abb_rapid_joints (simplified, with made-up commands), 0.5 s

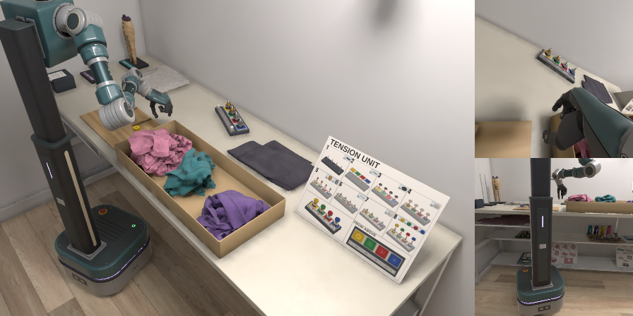R joints -31 38 -13 133 -13 -86 83, 290 -273 896, 0 0 -100, 66 -75 0, 27, tips 15 18 124, 15 76 125, 6 43 74, -10 40 66, -22 39 60. Torso joints 852. Base. Camera -909 -1329 1827, 70 39 -60, 49 -87 0
MoveAbsJ [-30.6,37.9,-13.3,132.5,-13.2,-85.7,83.5], v10, fine, tool0;
g_MoveTo 26.5;
Set_thumb [15.1,18.0,124.3];
Set_index [15.4,75.7,125.0];
Set_middle [6.3,43.5,74.3];
Set_ring [-9.6,40.0,66.3];
Set_little [-21.6,39.1,59.5];
Set_torso [852.2];
Set_base [0.0,0.0,0.0];

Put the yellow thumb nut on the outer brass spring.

MoveAbsJ [-30.0,22.8,-31.0,129.4,-35.3,-94.1,90.6], v300, fine, tool0;
g_MoveTo 26.9;
Set_thumb [15.3,17.8,124.3];
Set_index [15.4,76.0,124.9];
Set_middle [6.3,43.3,74.8];
Set_ring [-9.5,40.0,66.4];
Set_little [-21.3,38.5,59.5];
Set_base [0.1,0.0,0.0];
